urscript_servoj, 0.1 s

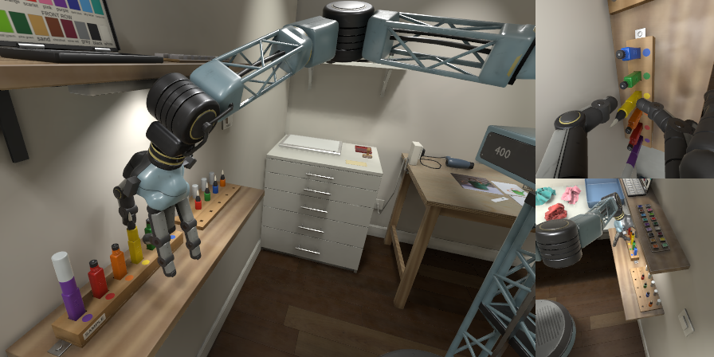R joints 41 81 71 95 69 -64 88, 883 -20 112, 42 -15 -89, -81 39 -44, 32, tips 0 -25 176, 30 124 157, 0 30 179, -30 116 165. Torso joints 690. Base. Camera 645 448 443, -3 -91 -41, -100 0 7
servoj([0.7126, 1.4222, 1.2360, 1.6585, 1.2083, -1.1167, 1.5323])
rq_move(202)
set_thumb([0.000, -0.025, 0.176])
set_index([0.030, 0.124, 0.157])
set_middle([0.000, 0.030, 0.179])
set_ring([-0.030, 0.116, 0.165])
set_torso([0.690])
set_base([0.000, 0.000, 0.0000])

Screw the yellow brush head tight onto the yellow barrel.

servoj([0.7124, 1.4221, 1.2356, 1.6583, 1.2071, -1.1165, 1.5315])
rq_move(201)
set_thumb([0.000, -0.026, 0.176])
set_middle([0.000, 0.027, 0.178])
set_ring([-0.030, 0.121, 0.160])
set_base([0.000, 0.000, 0.0002])
